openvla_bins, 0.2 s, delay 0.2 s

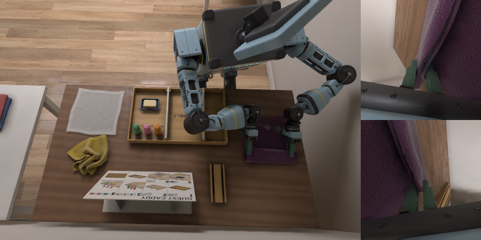R 349 163 1160, -2 99 13, 1 13 -99, 10. L 562 175 1158, -1 99 12, 0 -12 99, 18. Base. Camera 1157, 1 -39 -92

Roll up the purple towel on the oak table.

128 128 128 128 128 128 10 129 128 128 128 128 128 41 128 128 128
